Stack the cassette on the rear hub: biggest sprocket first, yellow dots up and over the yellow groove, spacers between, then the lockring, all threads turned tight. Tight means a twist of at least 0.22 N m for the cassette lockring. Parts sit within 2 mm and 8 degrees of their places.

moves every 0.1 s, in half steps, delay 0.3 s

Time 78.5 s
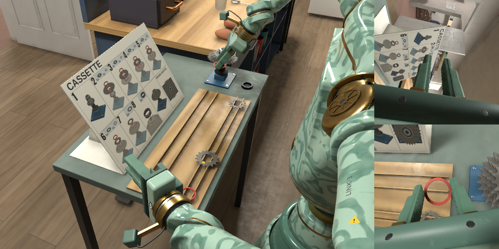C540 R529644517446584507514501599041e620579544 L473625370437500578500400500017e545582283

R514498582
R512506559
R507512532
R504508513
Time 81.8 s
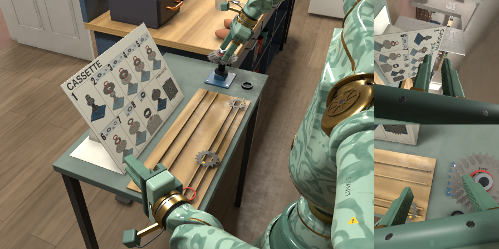C540 R532644514456590499496499600078e621580544 L473625370437500578500400500017e545582283

R483524381503474483500e378490464
R483526381503474483500e380496451
R481526383504474484500e382500442
R481526383504474487500e384502424
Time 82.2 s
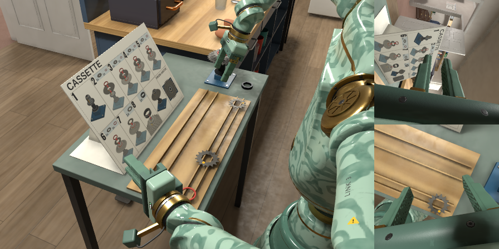C540 R528650487470595493476499597078e595575539 L473625370437500578500400500017e545582282

R481530383506474486500
R478524383506474486500
R483530384506474486500
R481528388507474487500
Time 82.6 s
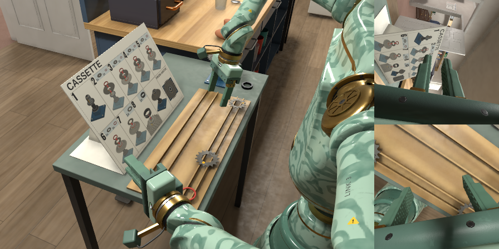C540 R523655461482598493458499591078e569575523 L473625370437500578500400500017e545581283

R481532394508476489500
R483536404507478490500
R486534421506482491500
R488528443504488496500
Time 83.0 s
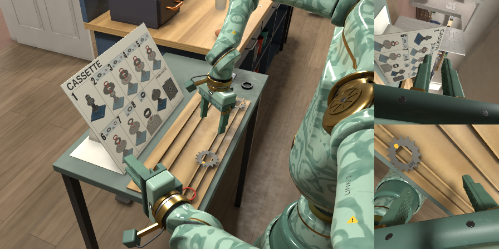C540 R520662436495600497441499581078e551580499 L473625370437500578500400500017e545582283

R493516468501492499500
R496506490500496500500
hold
hold
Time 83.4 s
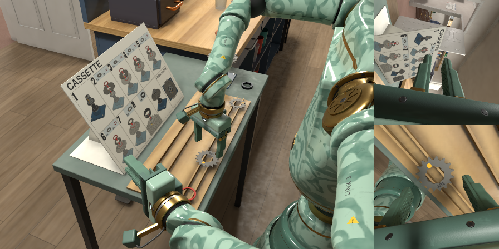C540 R518668423500600500433500574078e546585484 L473625370437500578500400500017e545582283

R500500500
hold
hold
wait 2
R501518501
